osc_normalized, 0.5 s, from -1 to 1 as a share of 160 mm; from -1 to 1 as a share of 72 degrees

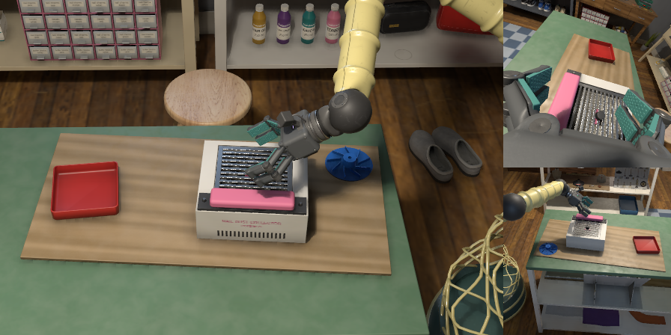R 793 146 209, 81 4 -58, 5 -100 0, 112. Base. Camera 717 1304 1332, 5 -71 -70, -100 -8 2

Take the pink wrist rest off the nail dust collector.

[0.001, 0.232, -0.035, -0.001, 0.022, -0.010, -1.00, 0.000, 0.000, 0.000]
